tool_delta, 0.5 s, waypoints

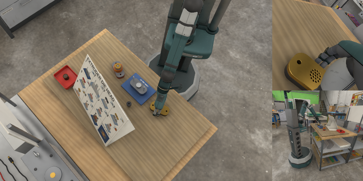R 155 1300 443, 4 100 -1, -42 0 -91, 71, tips 15 3 124, 21 91 126, 4 88 125. Base. Camera 2137, 1 92 39, 100 -1 0

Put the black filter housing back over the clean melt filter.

R500500509500500501486t500507500i500494500m500492500 B500500500
